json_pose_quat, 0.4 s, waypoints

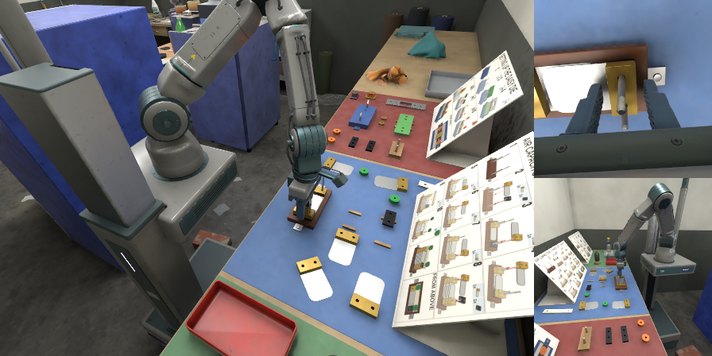R 104 -373 43, 0 -1 -100, -100 6 0, 42. Base. Camera -372 -514 588, 67 35 -66, 42 -90 -5
{"arm": {"position": [0.104, -0.373, 0.043], "rotation": [0.003, 0.685, -0.729, 0.001], "gripper": 0.042}, "base": [0.000, 0.000, 0.000]}

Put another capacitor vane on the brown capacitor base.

{"arm": {"position": [0.098, -0.414, 0.090], "rotation": [0.004, 0.685, -0.729, 0.001]}}
